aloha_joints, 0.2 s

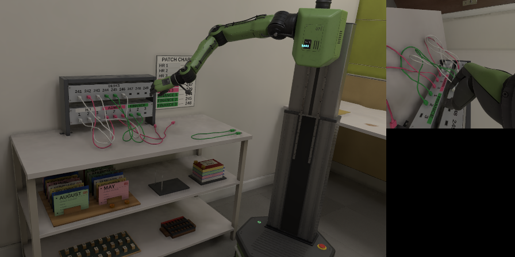R joints -42 79 87 -55 61, 285 -721 985, -32 -72 -62, 90 -43 3, 17, tips 15 25 125, 14 70 127, 7 43 74, -10 40 66. Torso joints 835. Base. Camera 1619 400 1352, -80 -52 -30, -56 82 7
[-0.736, 1.377, 1.526, -0.966, 1.062, 0.18, 0.015, 0.025, 0.125, 0.014, 0.070, 0.127, 0.007, 0.043, 0.074, -0.010, 0.040, 0.066, 0.835, 0.000, 0.000, 0.000]

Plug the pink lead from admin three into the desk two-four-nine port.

[-0.735, 1.374, 1.521, -0.961, 1.059, 0.18, 0.015, 0.025, 0.125, 0.013, 0.070, 0.126, 0.006, 0.043, 0.074, -0.010, 0.040, 0.066, 0.835, 0.024, -0.001, -0.074]
